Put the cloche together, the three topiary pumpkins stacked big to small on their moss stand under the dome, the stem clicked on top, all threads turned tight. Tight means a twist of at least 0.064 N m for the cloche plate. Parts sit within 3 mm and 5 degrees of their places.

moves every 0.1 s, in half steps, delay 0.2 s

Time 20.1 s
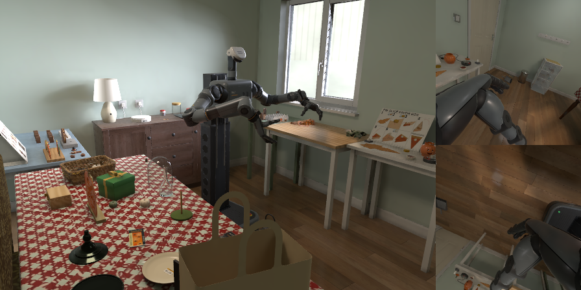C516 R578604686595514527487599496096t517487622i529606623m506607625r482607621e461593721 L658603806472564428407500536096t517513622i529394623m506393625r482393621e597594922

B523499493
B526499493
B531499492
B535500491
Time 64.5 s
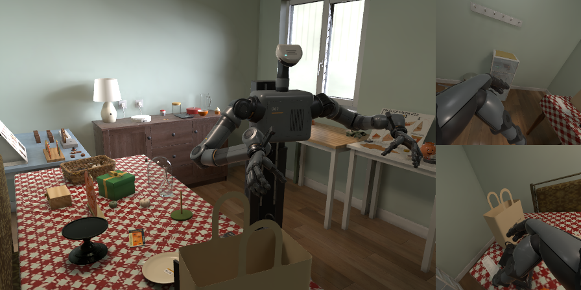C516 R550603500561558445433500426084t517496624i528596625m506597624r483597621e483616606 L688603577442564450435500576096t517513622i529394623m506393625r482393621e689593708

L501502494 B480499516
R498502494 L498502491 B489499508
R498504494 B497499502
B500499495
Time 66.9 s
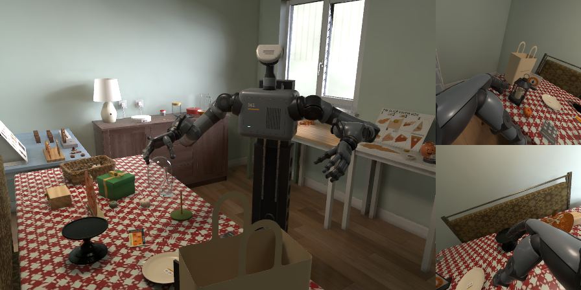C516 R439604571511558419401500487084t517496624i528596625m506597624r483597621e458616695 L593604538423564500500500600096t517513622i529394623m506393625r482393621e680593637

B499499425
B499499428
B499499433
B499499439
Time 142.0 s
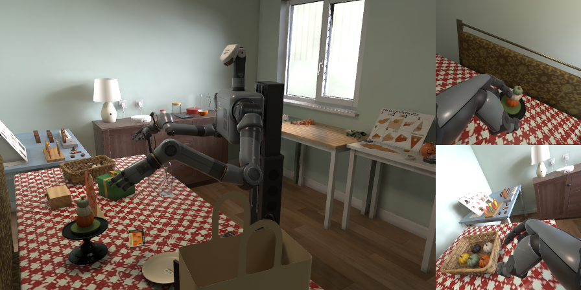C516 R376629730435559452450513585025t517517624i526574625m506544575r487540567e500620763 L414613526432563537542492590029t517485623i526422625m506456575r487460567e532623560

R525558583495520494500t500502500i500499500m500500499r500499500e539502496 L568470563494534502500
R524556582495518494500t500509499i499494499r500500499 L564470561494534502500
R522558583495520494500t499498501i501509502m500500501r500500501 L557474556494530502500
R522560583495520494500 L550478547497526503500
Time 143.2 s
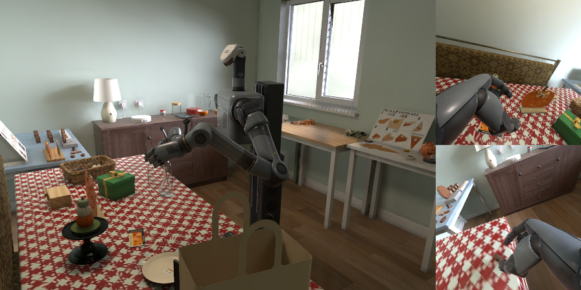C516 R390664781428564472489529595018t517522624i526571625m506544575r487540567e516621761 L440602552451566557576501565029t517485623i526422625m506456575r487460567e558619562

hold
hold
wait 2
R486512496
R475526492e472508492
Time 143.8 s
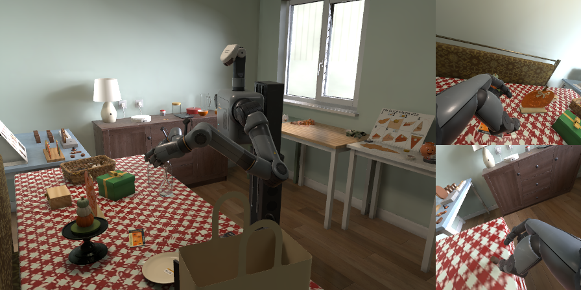C516 R390665782428564473490529595018t517522624i526571625m506544575r487540567e517622761 L440602552451566557576501565029t517485623i526422625m506456575r487460567e558619562

R470532489e467510488
R470532492500502500500e467514486
R475528492
R479522494
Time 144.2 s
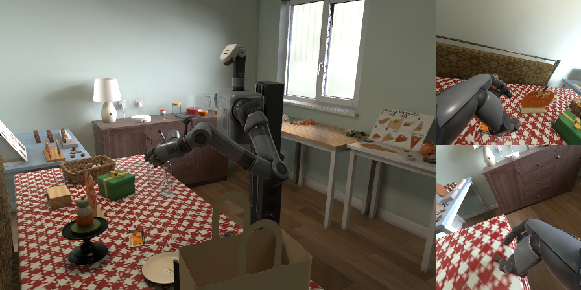C516 R386670781428564472490529595018t517522624i526571625m506544575r487540567e512623759 L440602552451566557576501565029t517485623i526422625m506456575r487460567e558619562

R484520493
R484518493
R491510495
R497502500
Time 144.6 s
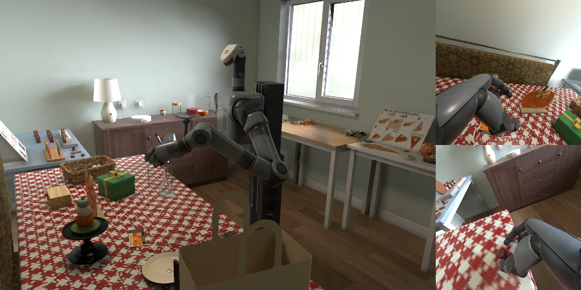C516 R381676779428564473490529595018t517522624i526571625m506544575r487540567e506626756 L440602552451566557576501565029t517485623i526422625m506456575r487460567e558619562

R501500502
hold
Rt500503500i500497500
Rt500505500i500495500
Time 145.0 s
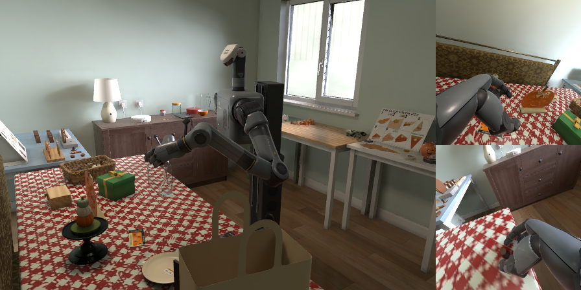C516 R379677778428564473490529595018t517522624i526571625m506544575r487540567e504627755 L440602552451566557576501565029t517485623i526422625m506456575r487460567e558619562

Rt500505500
Rt500505500i500495500
Rt500504500i500495500
Rt500504500i500495500
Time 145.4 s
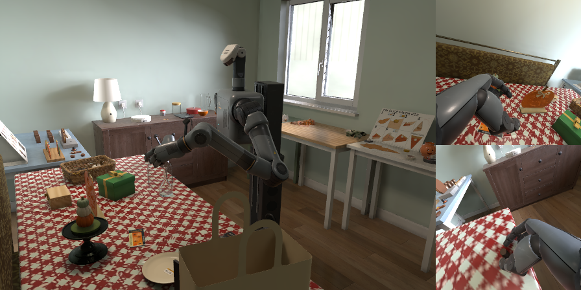C516 R379677778428564473490529595013t517526624i525567625m506544575r487540567e504627755 L440602552451566557576501565029t517485623i526422625m506456575r487460567e558619562

Rt500504500i500495500
Rt500504500i500495500
Rt500504500i500494500
Rt500505499i499494498
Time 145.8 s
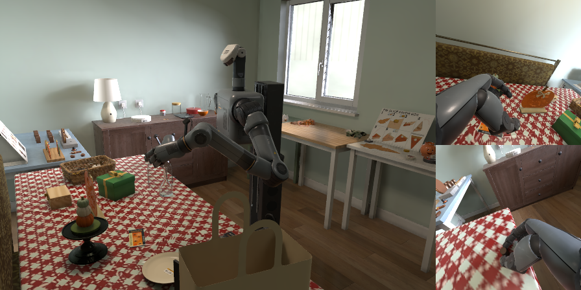C516 R379677778428564473490529595005t517531624i525561625m506544575r487540567e504627755 L440602552451566557576501565029t517485623i526422625m506456575r487460567e558619562

Rt502516494i499484493m500500497r500500497
Rt503526489i498476487
Rt504527488i498475487m500500497r500500497
Rt505528489i498475487m500500497r500500497
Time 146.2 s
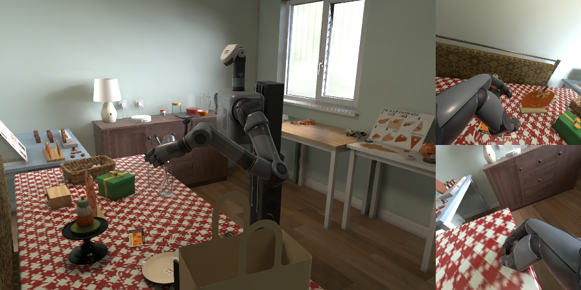C516 R379677778428564473490529595003t516532624i525558625m506544574r487540566e504626755 L440602552451566557576501565029t517485623i526422625m506456575r487460567e558619562

Rm500500497r500500497
Rm500500497
Rm500500497r500500497
R501500502
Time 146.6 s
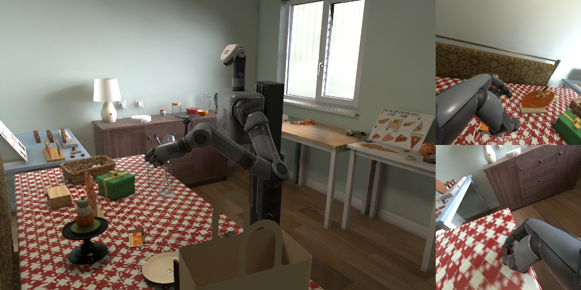C516 R379676778428564473490529595000t514534623i524557624m506544570r487540562e504626755 L440602552451565557576501565029t517485623i526422625m506456575r487460567e558619562

R500482500t508527489i498475487m500500497r500501497
R500462497
R498446486500494500500m500500497r500501498e509484521
R498440470500488500500e512480527
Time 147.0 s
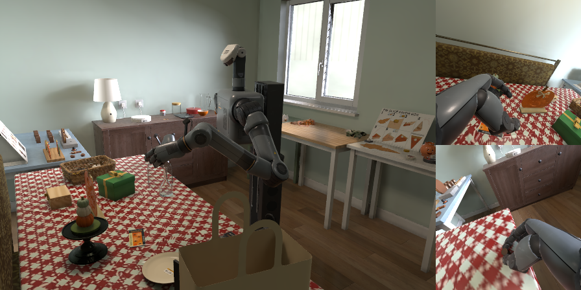C516 R380675778428564473491530595000t513535623i524557624m506544567r487541559e505626756 L440602552451566557576501565029t517485623i526422625m506456575r487460567e558619562

R499440449500482500500e512480527
R498440432500476500500t510526489m500501499r500501499e510478525
R497438422500472500500e506476526
R497438422499470498500
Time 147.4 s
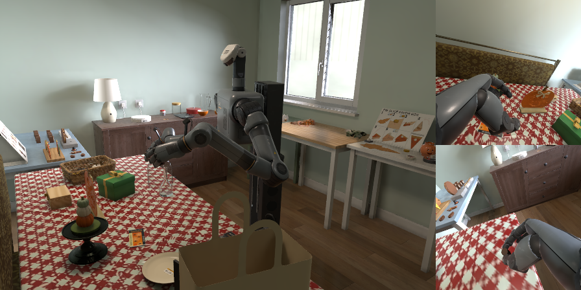C516 R380663772430564468483529594000t513535623i524557624m506544564r487542557e507623761 L440602552451565557576501565029t517485623i526422625m506456575r487460567e558619562

R497438419499470498500
R497438419500470500500
R497438419500470500500e482472525
R497438422499470498500e476470528
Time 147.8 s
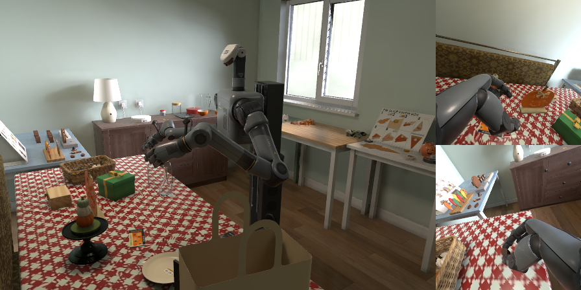C516 R379651757438564455466529589000t514534623i524557624m506545563r486542556e508618766 L440602552451565557576501565029t517485623i526422625m506456575r487460567e558619562

R497438422499472498500e471474521
R496436420500472500500e467474517
R496438420500470500500t510527489
R497436419500470500500
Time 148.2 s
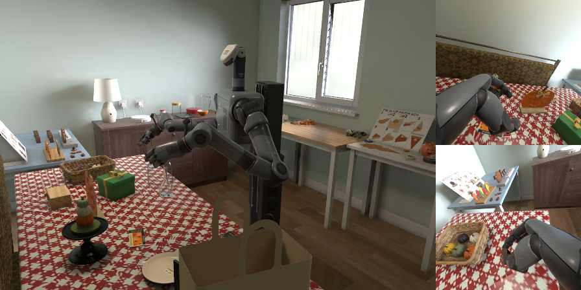C516 R379635736451564441446530578000t514534623i524557624m506545563r486542556e503612771 L440602552451565557576501565029t517485623i526422625m506456575r487460567e558619562

R499438420499472498500
R497438422499472498500
R496438420500470500500
R496438420500472500500e440470500
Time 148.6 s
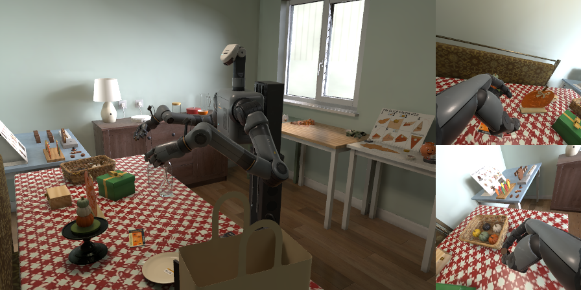C516 R380622718465564432430530565001t515534623i524557624m506545563r486542556e494607773 L440602552451566557576501565029t517485623i526422625m506456575r487460567e558619562

R496444430499476498500
R497452443499478498500
R498466457500484500500
R498478473500490500500
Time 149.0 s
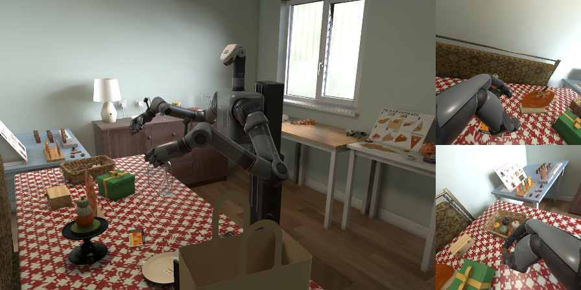C516 R379610702478565427419530551001t516534623i524557624m506545563r486542556e481602773 L440602552451566557576501565029t517485623i526422625m506456575r487460567e558619562

R501488486
R500496497
hold
hold
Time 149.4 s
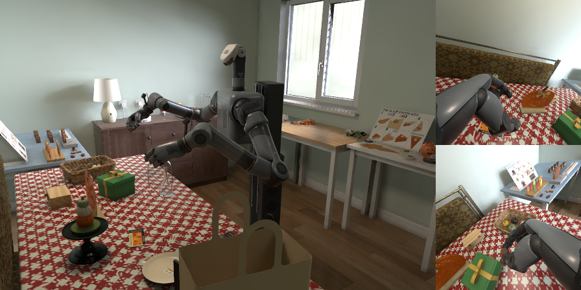C516 R379603694486565425414530542001t516534623i524557624m506545563r486542556e475600771 L440602552451566557576501565029t517485623i526422625m506456575r487460567e558619562

B500500501
B504500508
B512500522
R497500497 L499502498 B520501538
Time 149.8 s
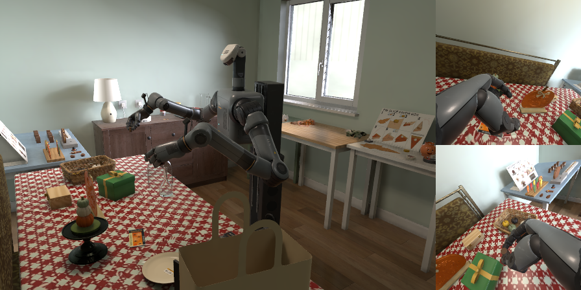C516 R379603694486565425414530542001t516534623i524557624m506545563r486542556e475600771 L440602552451566557576501565029t517485623i526422625m506456575r487460567e558619562

R494504492500498500500 L495504494 B526501551
Rt509527488 L498504494 B532502560
R499500496 L502502496 B536502566
R500498497 B538503571
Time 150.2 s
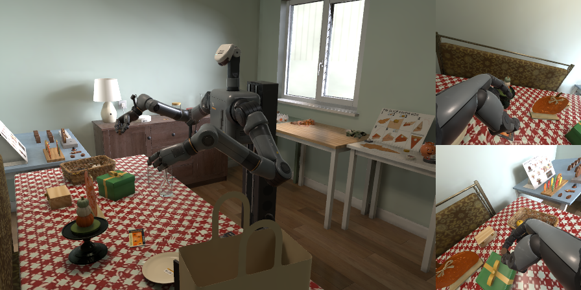C516 R370603675494564424410530532001t516534623i524557624m506545563r486542556e457600762 L445602540445566552569501572029t517485623i526422625m506456575r487460567e561619563

B538502569
B537502566
B532502559
B527502551
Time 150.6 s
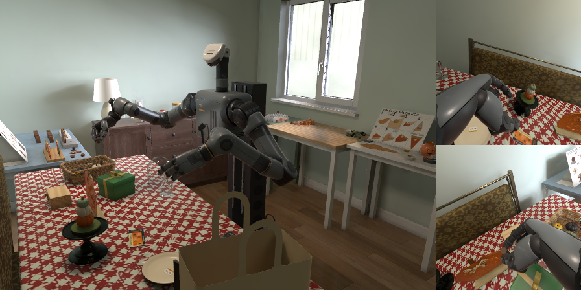C516 R355603628512564425405530510001t517534623i524557624m506545563r486542556e423600737 L460602515435566538551501586029t517485623i526422625m506456575r487460567e567619564

B520501537
R502498506 L501496504 B513501520
L499496506 B505500507
R501498507
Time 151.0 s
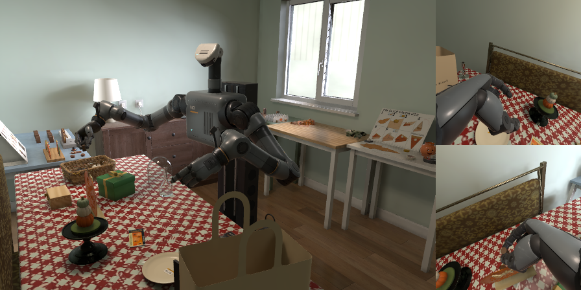C516 R352604599523565427405530497001t517534623i524557624m506545563r486542556e402600714 L472603502430565528538501593029t517485623i526422625m506456575r487460567e571619566

L501498504
hold
hold
hold
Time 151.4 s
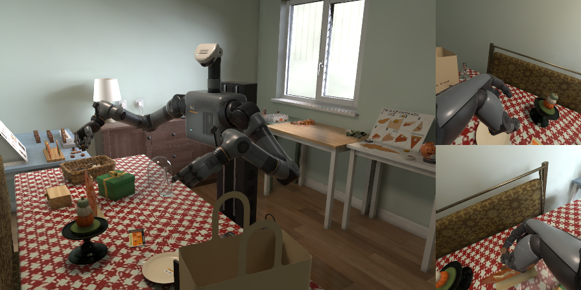C516 R351603599523564427405530496001t517534623i524557624m506545563r486542556e400600712 L472602502430566528538501593029t517485623i526422625m506456575r487460567e571619566

hold
hold
R509498480 B500500500
R518500453500498500500
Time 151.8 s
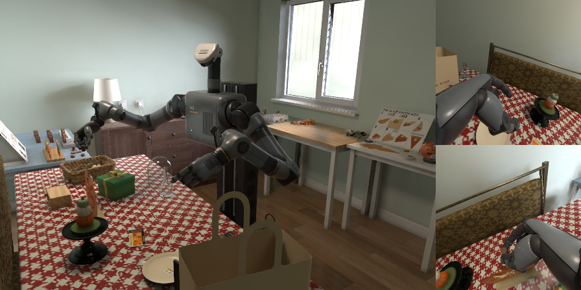C516 R351603599523564427405530496001t517534623i524557624m506545563r486542556e400600712 L472602502430566528537501593029t517485623i526422625m506456575r487460567e571619566

R525502427
R531502412500498500500
R536500402498496501500
R538500398498496501500
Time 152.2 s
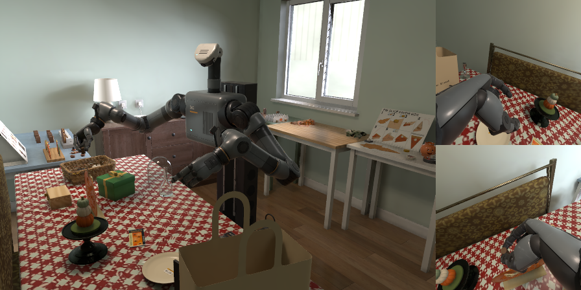C516 R356603587524564427405530495001t517534623i524557624m506545563r486542556e397601706 L472602502430566528537501593029t517485623i526422625m506456575r487460567e571619566

R538500398501496502500
R538500398501496502500
R539504397498496501500e490500410
R539510397e497500412
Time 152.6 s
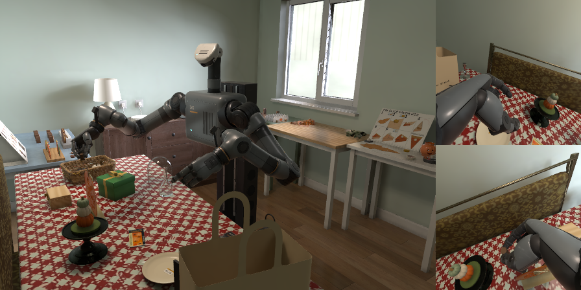C516 R364603565526565429405529492001t517534623i524557624m506545563r486542556e391603686 L472602502430566528537501593029t517485623i526422625m506456575r487460567e571619566

R538516398498498501500e505500410
R536520400498496501500e512500412
R536526400498496501500e518500415
R536532402498496501500e522498420
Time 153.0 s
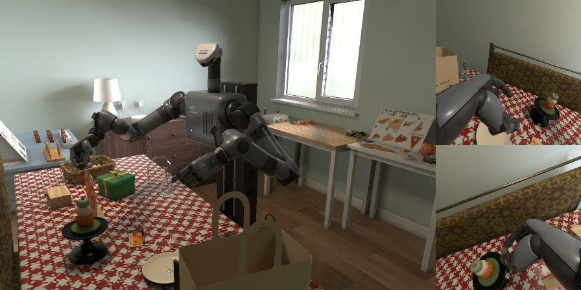C516 R373606542528565429405528489001t518534623i524557624m506545563r486542556e390603666 L472602502430566528537501593029t517485623i526422625m506456575r487460567e571619566

R532532411e525496427
R527528423497498500500e524494435
R522520442
R513514463
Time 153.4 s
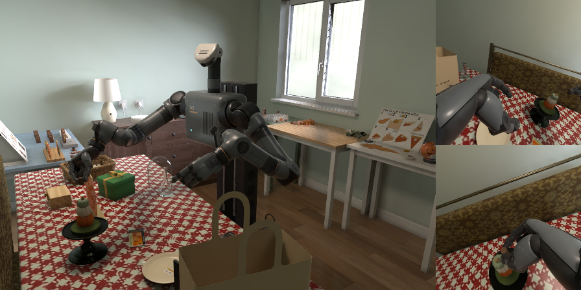C516 R380612521529565430405528486001t518534623i524557624m506545563r486542556e394602648 L472602502430566528537501593029t517485623i526422625m506456575r487460567e571619566

R506508482500500500500t506528488
hold
R498502501
hold
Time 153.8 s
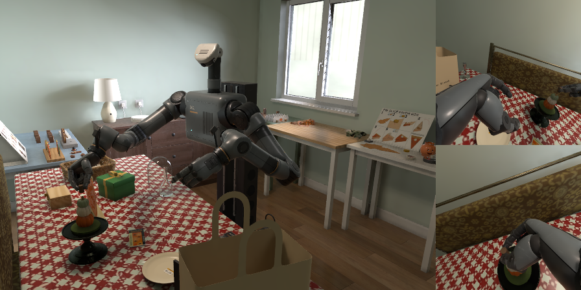C516 R383615514530565430405528485001t517534623i524557624m506545563r486542556e398601640 L472602502430566528537501593029t517485623i526422625m506456575r487460567e571619566

R500500500
hold
R500504500500500503500
R502514499499498506500
R503518500499498506500
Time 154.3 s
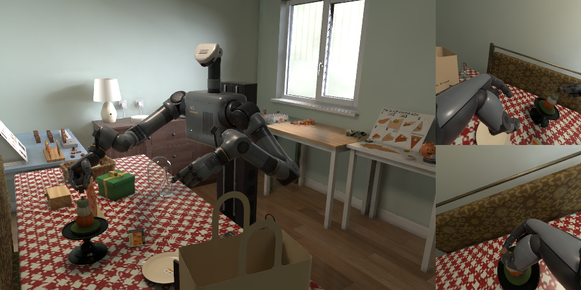C516 R383615514530565430405528485001t517534623i524557624m506545563r486542556e398601640 L472602502430566528537501593029t517485623i526422625m506456575r487460567e571619566

R503514500
R502508499
R500506500
R498508501
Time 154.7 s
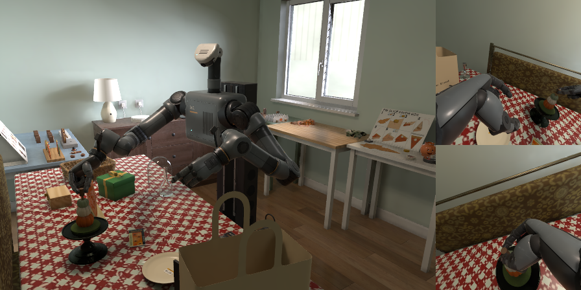C516 R384618514528565430404525484001t517534623i524557624m506545563r486542556e399602640 L472602502430566528537501593029t517485623i526422625m506456575r487460567e571619566

R498508501
R500506500
hold
hold
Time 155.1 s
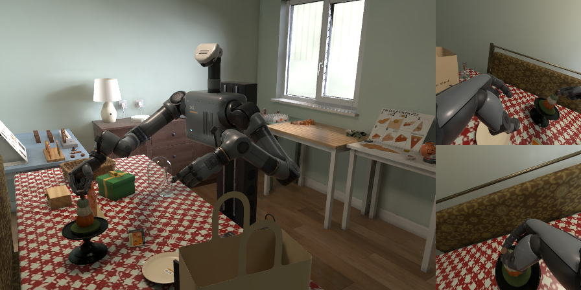C516 R383620514528565430404525484001t517534623i524557624m506545563r486542556e399603640 L472602502430566528537501593029t517485623i526422625m506456575r487460567e571619566

hold
R500504500
R500510500
R500512500
R498512501
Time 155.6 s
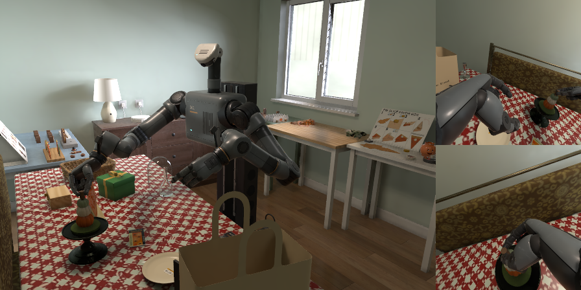C516 R384621514528565430404525484001t517534623i524557624m506545563r486542556e399603640 L472602502430566528537501593029t517485623i526422625m506456575r487460567e571619566

R498516501
R500520500
R500520500
hold
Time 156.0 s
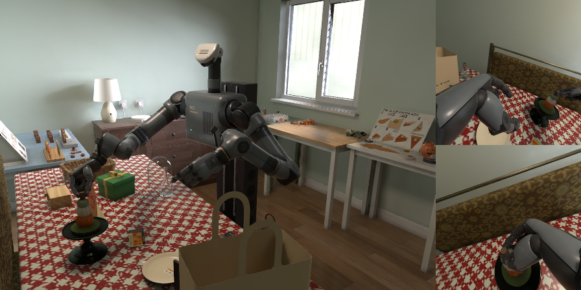C516 R384622514528565429404524484001t517534623i524557624m506545563r486542556e400604641 L472602502430565528538501593029t517485623i526422625m506456575r487460567e571619566

hold
R499510498
R499500498
R499492498
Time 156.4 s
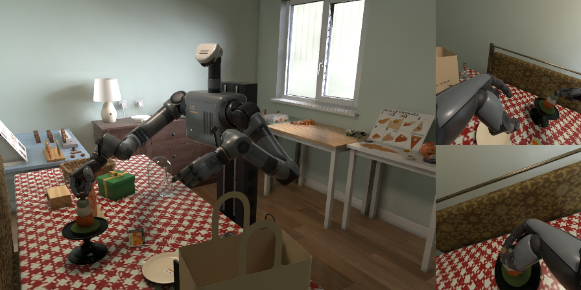C516 R384622514528565429404524484001t517534623i524558624m506545563r486542556e400604641 L472602502430565528538501593029t517485623i526422625m506456575r487460567e571619566

R500486500
hold
hold
hold
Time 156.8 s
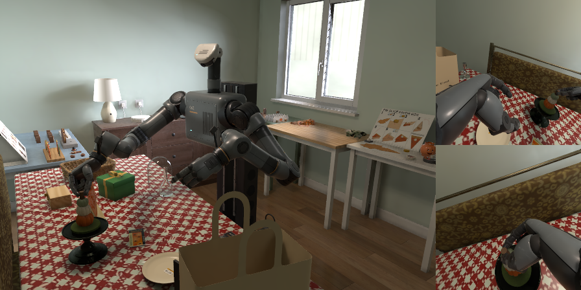C516 R383620514528565430404525484001t516534623i524557624m506545563r486542556e400604640 L472602502430566528537501593029t517485623i526422625m506456575r487460567e571619566

R500498500
hold
hold
hold
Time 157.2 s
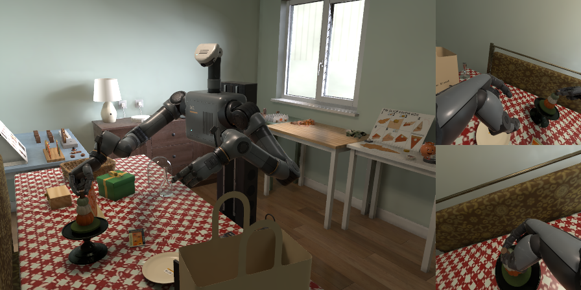C516 R384620514528565430404525485001t516534623i524557624m506545563r486542556e399603640 L472602502430566528537501593029t517485623i526422625m506456575r487460567e571619566

hold
R500498500
hold
hold
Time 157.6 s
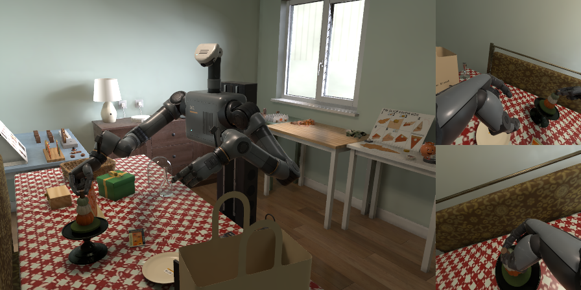C516 R384620514528565430404525484001t516534623i524557624m506545563r486542556e399603640 L472602502430566528537501593029t517485623i526422625m506456575r487460567e571619566

hold
R501502502
R500506500498500501500
R500508500
R498508501e495498504
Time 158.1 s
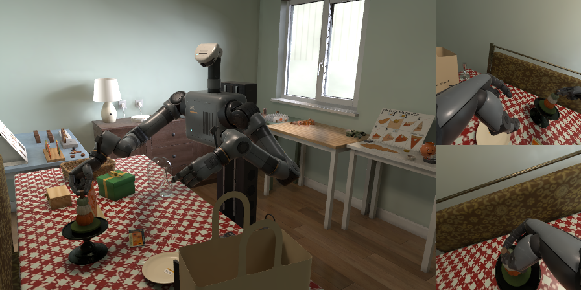C516 R384620514528565430404524484001t516534623i524557624m506545563r486542556e399603640 L472602502430566528537501593029t517485623i526422625m506456575r487460567e571619566

hold
hold
hold
Rt504515495i499487495
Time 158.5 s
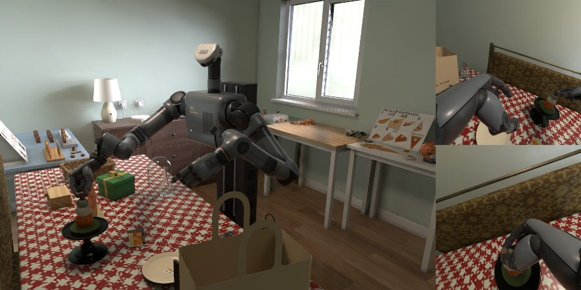C516 R383621514528565429404524484001t516534623i524557624m506545563r486542556e399603641 L472602502430566528537501593029t517485623i526422625m506456575r487460567e571619566

Rt501500500i500499500
Rt500499500i500501500
Rt500498500i500501500
Rt500499499i500501499
Rt500498500i500502500
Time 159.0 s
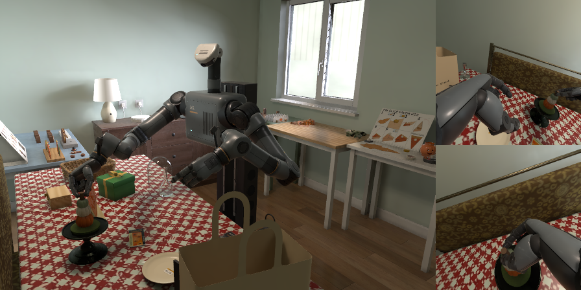C516 R383621514528565429404524484004t516532623i525560625m506545563r486542556e399603641 L472602502430566528537501593029t517485623i526422625m506456575r487460567e571619566

Rt501492500i501508500m500499504r500499504
Rt501493500i501509500m500500506r500498506
Rt501495500i501506500m500500506r500498508
Rm500500506
Rm500500505r500500504
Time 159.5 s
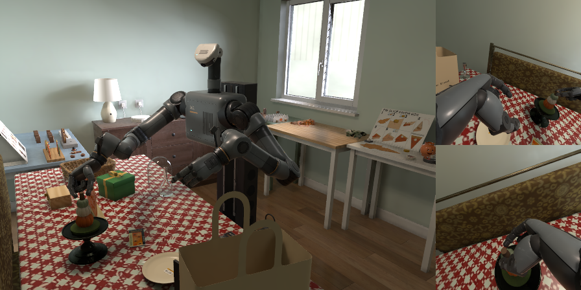C516 R383621514528565429404524484014t517525623i525567625m506544568r487541561e399603641 L472602502430566528537501593029t517485623i526422625m506456575r487460567e571619566

Rm500499505r500500503
hold
hold
R496484514
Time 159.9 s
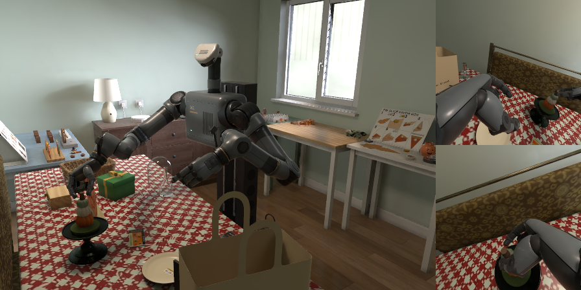C516 R383621514528565429404524484015t517524623i525568625m506544574r487540566e399603641 L472602502430566528537501593029t517485623i526422625m506456575r487460567e571619566

R489466527
R485458536
R482454541
R478452555498502501500
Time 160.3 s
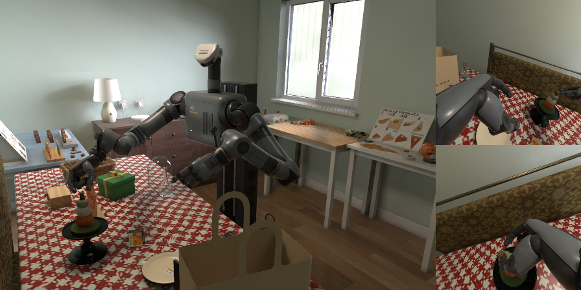C516 R382617518528565429404524484015t517524623i525568625m506544575r487540567e397603643 L472602502430565528538501593029t517485623i526422625m506456575r487460567e571619566

R475450567498504504500
R473448577498506507500e474492563
R470446582498506507500
R469446585497504505500
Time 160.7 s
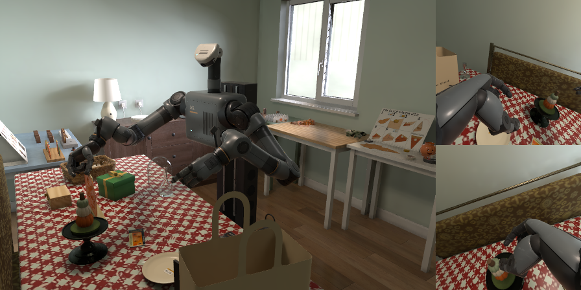C516 R377606530525565428403521486015t517524623i525568625m506544575r487540567e393603652 L472602502430565528538501593029t517485623i526422625m506456575r487460567e571619566

R469452585497504505500
R468458587498506507500
R466466591498506507500e493490582
R466476596498506507500e499490592
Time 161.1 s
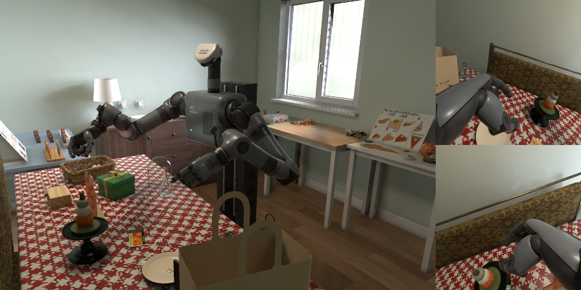C516 R370595549518564425402516490015t517524623i525568625m506544575r487540567e389601667 L472602502430565528538501593029t517485623i526422625m506456575r487460567e571619566

R465484599498504507500
R463492599497504505500
R464498598498506504500
R466500596499506506500
